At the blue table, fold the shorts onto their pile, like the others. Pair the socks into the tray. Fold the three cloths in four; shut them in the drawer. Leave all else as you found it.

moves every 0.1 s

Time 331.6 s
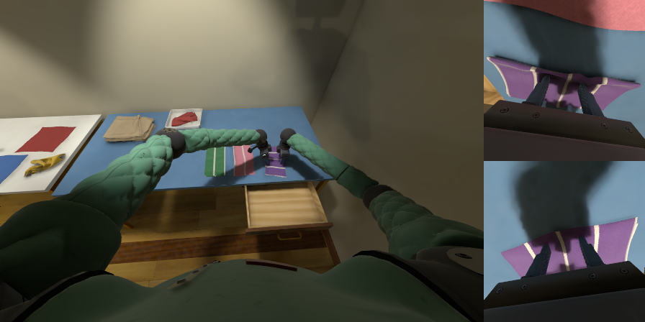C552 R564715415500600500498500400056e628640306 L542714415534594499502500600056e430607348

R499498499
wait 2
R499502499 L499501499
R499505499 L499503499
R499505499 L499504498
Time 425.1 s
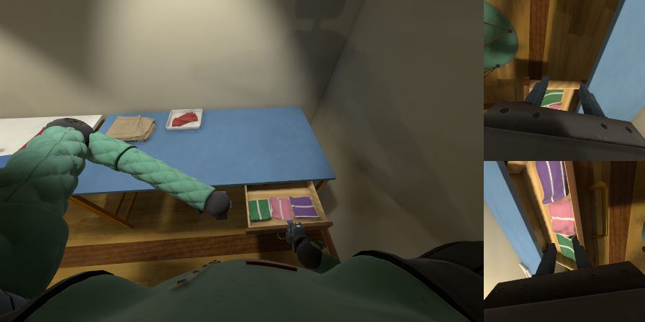C552 R557707306495573569505569428031e650638187 L476685323498594534494466594059e366587337

R508513480506500500500
R509515478507500500500
R509515478507500500500
R508515479506500500500
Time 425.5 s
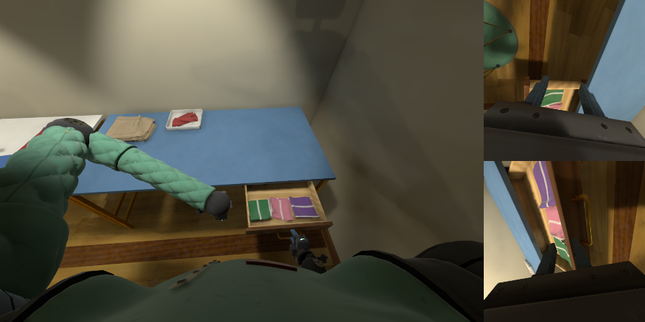C552 R561714298495565575504576435031e646633174 L476685323498594534494466594059e366587337

R508517481505500500500
R506522489504500500500
R503526496
R501527502501500500500
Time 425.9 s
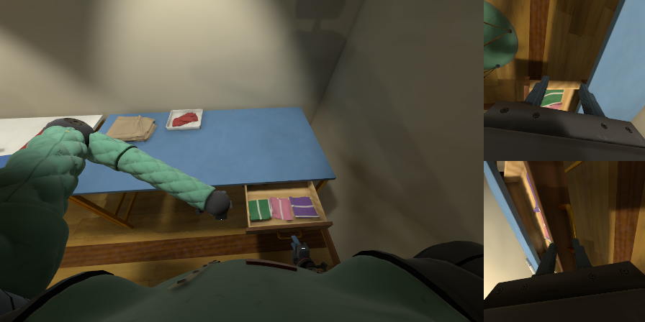C552 R563724294495562578504579438031e640633165 L477685323498594534494466594059e366587337

R500527506
R499525511
R499520516
R499515515
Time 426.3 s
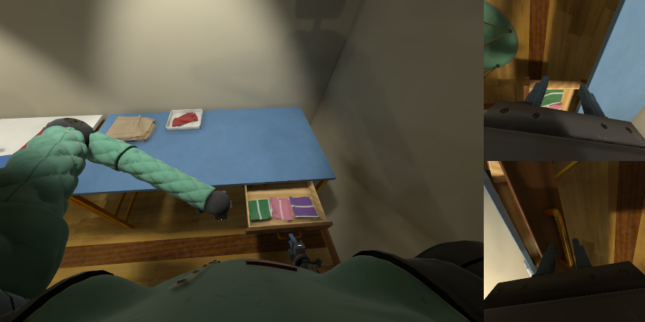C552 R563734299495562579504579439031e635641168 L477685323498594534494466594059e366587337

R499510511
R498504506
hold
hold
hold
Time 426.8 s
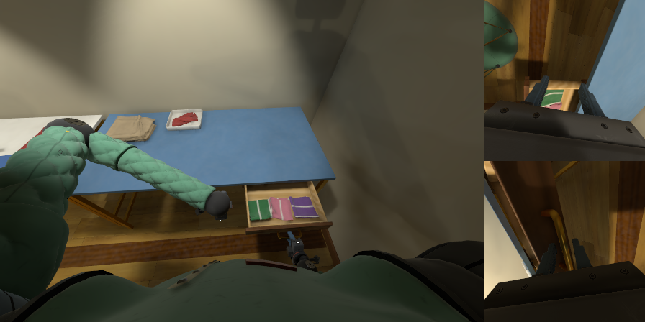C552 R563737302495562578504579438031e634644171 L477685323498594534494466594059e366587337

R500499499500500500469
Re503501504
Le502497502
hold
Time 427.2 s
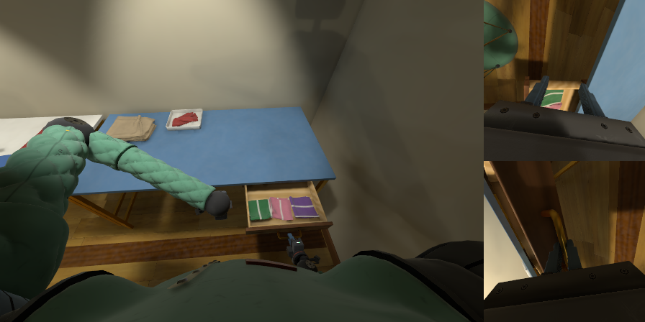C552 R563737302495562578504579438012e634643171 L477685323498594534494465594059e367586337

hold
hold
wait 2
R499498505
R499498511
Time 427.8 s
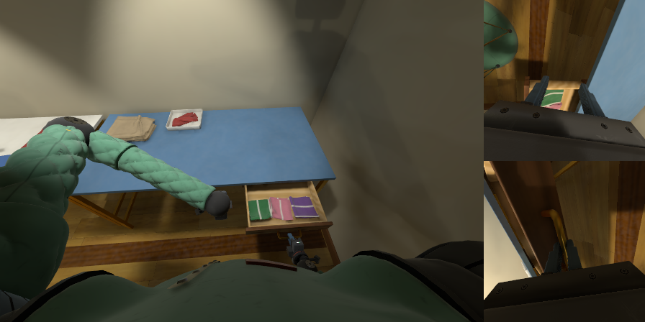C552 R563737303495562578505578438012e634643172 L477685323498594534494465594059e367586338

R498498522
R498498530
R497498533
R497498533
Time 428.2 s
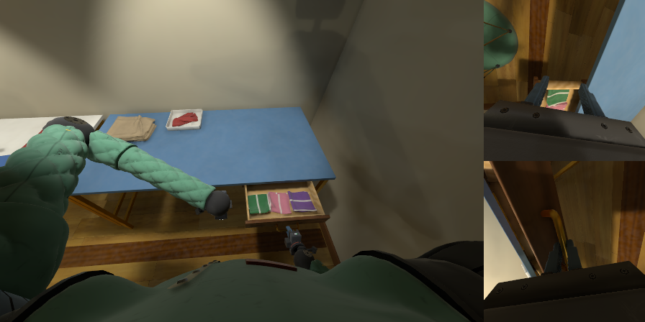C552 R562737313495563578505578437012e636648181 L476685323498594534494466594059e367586338

R497498532
R498498531
R498498532
R497498532e500512529
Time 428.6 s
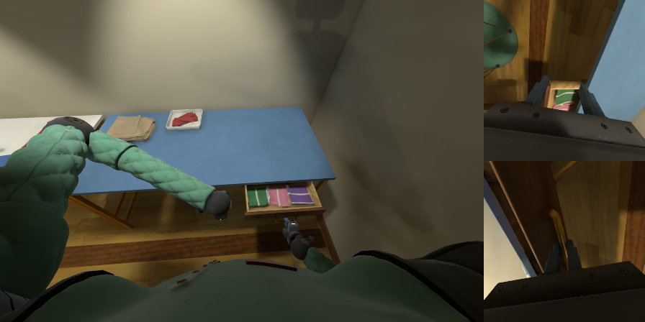C552 R562737325495563578505578437012e637652191 L477685323498594534494466594059e367586338

R497499532e499512529
R497499532
R497499532
R497499531
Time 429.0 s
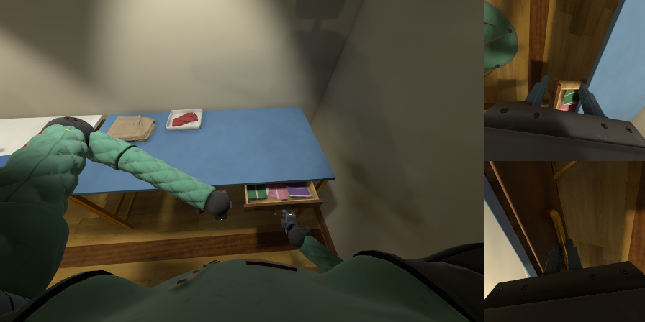C552 R561737336495563578505578437012e637656201 L477685323498594534494466594059e367586338

R498499532
R497499532
R497499532
R497499532
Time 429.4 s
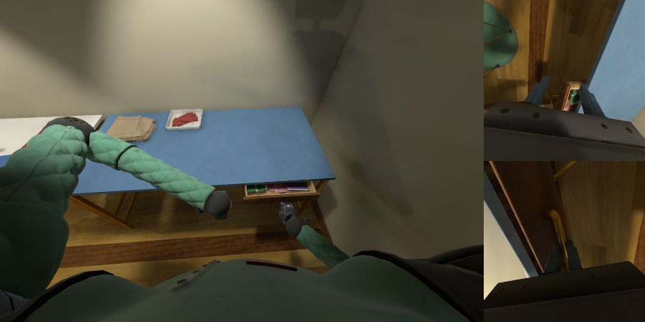C552 R560737348495563578505578437012e636659211 L477685323498594534494466594059e367586338

R498499532
R498499531
R498499532
R497499532
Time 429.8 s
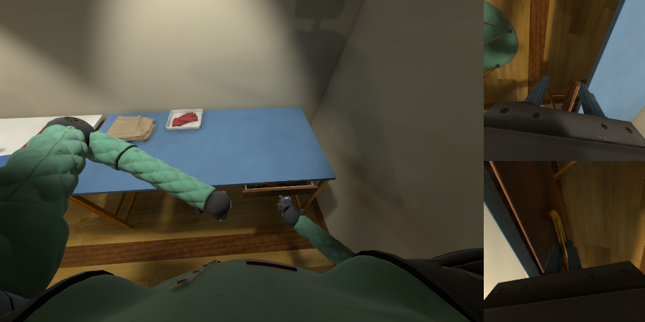C552 R559737360495563578505578437012e635662221 L477685323498594534494466594059e367586338

R497499532
R498499531
R498499526
R498499520
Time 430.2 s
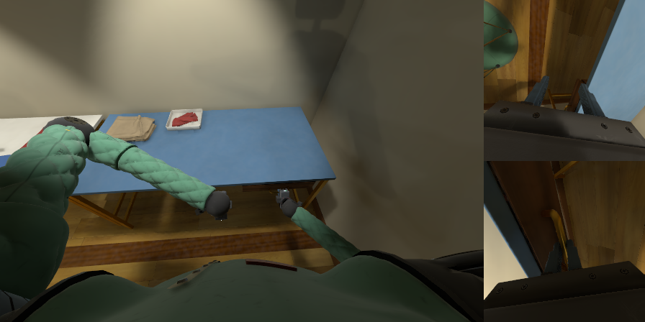C552 R559737370495563578505578438012e633664230 L477685323498594534494466594059e367586337

R499499512
hold
hold
R499499505
R499499507
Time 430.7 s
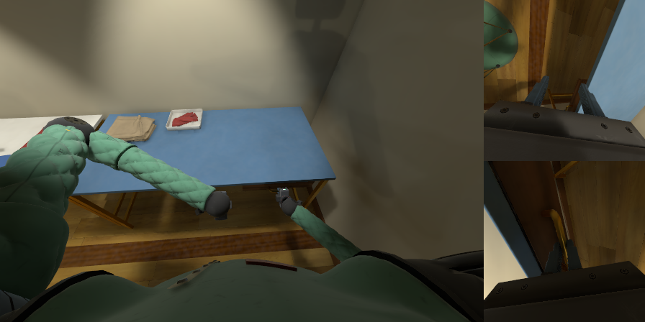C552 R559737371495562578505578438012e633664231 L477685322498594534494465594059e367586337

R499499508
R499499508
hold
hold
R499499508501501501504
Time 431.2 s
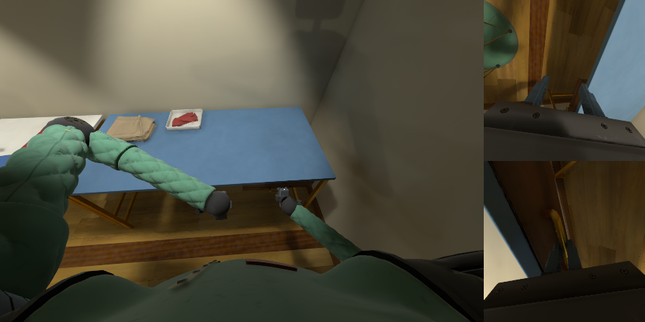C552 R558737372495563578505578438012e632664232 L477685323498594534494465594059e367586338

R499499507501501501510
R500499505501501501504
R499500500501500500505
R500498494
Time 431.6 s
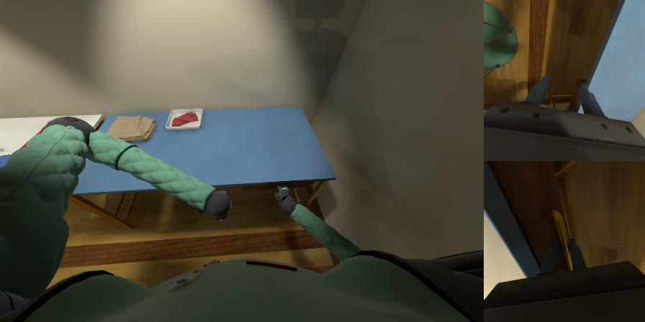C552 R559737373495562578504578438021e632665232 L477685322498594534494466594059e367586337

R499496494501500500516
R500497495
R500498496
hold
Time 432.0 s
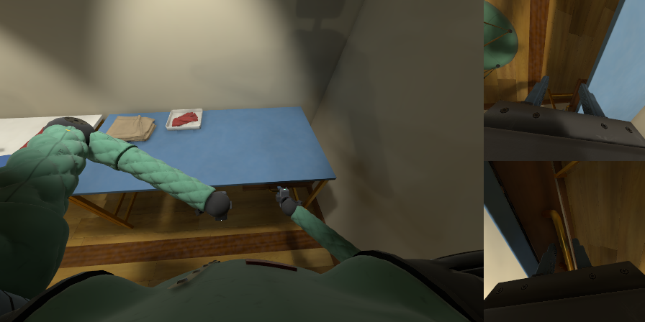C552 R559737371495561579504579439032e632664230 L477685322498594534494465594059e367586337

hold
hold
R499499499
R499498498
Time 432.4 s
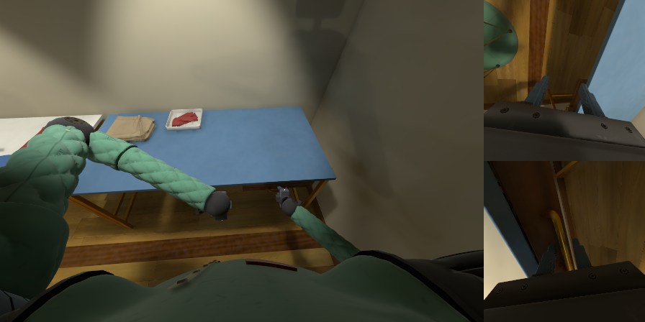C552 R559737371495562579504579439032e632664230 L477685322498594534494466594059e367586337

R500494493
R500488486
R501482478499500500500
R502478473499500500511
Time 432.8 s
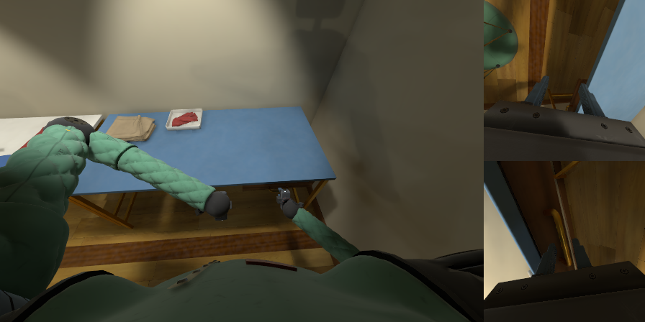C552 R559734367495562578504579438032e635662226 L477685322498594534494466594059e367586337

R502476471497500500500
R502474470495500500513
R502474471494500499500
R503474471493500499511
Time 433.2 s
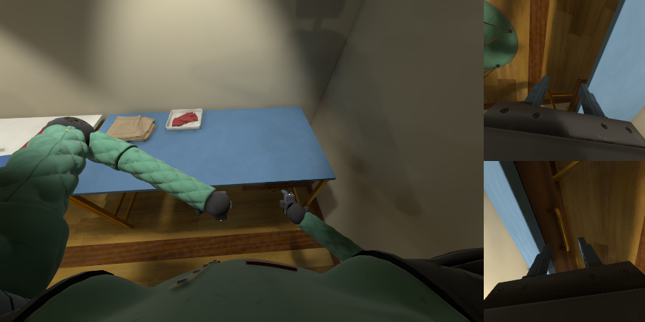C552 R560724355495566575504575434053e644655221 L477685322498594534494466594059e367586337

R503475471493500499500
R503474472493500500510
R503474472493500500500
R503474471493500499511
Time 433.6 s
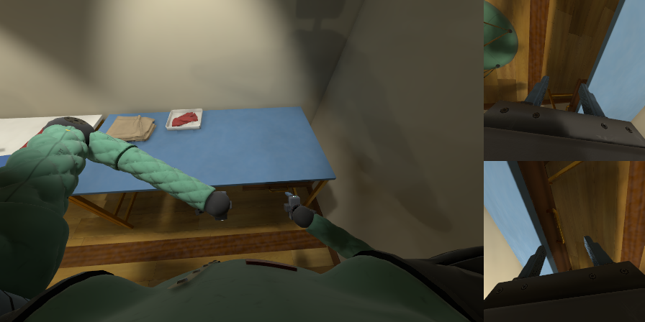C552 R562712341495575566505567426074e654646219 L476685322498594534494466594059e367586337

R502475471493500499500
R502475472493500499505
R502479478494500500500
R502485484496500500500
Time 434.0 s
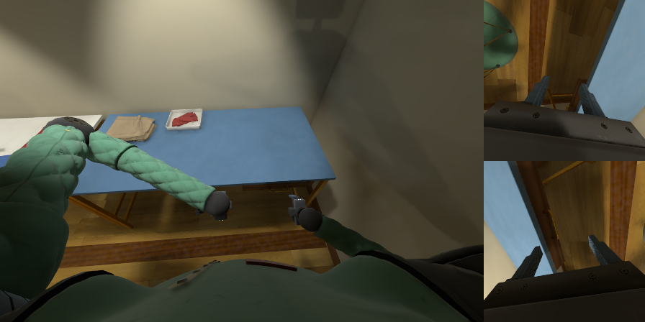C552 R563702330496581559505559419090e661637219 L476685322498594534494466594059e367586337

R500492490
hold
R499498499
hold
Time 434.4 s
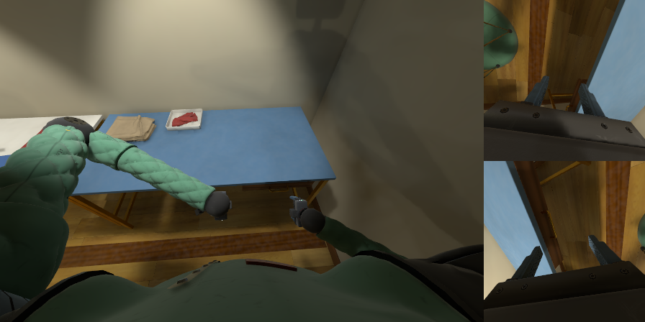C552 R563700328496582557505558418090e662636218 L476685322498594534494466594059e366586337

hold
hold
hold
hold
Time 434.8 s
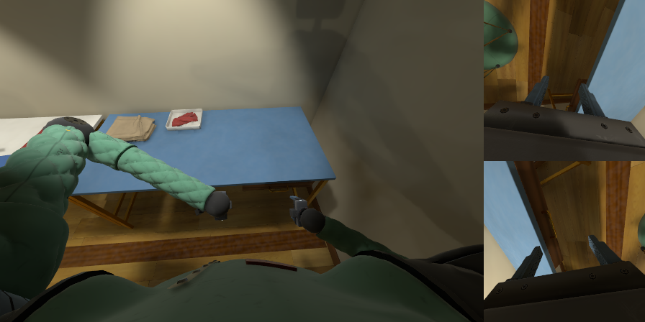C552 R563700328496582557505558418090e662636218 L476685322498594534494466594059e366586337

hold
hold
hold
hold
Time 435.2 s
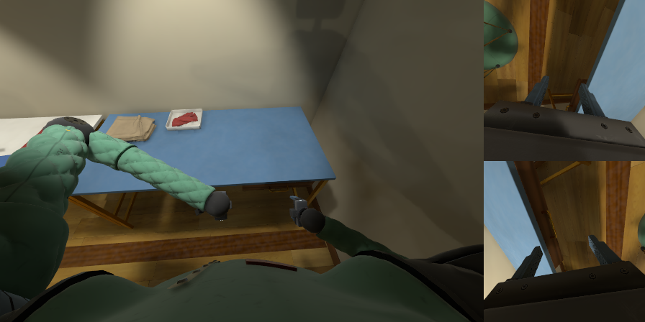C552 R563700328496582558505558418090e662636218 L476685322498594534494466594059e366586337

done
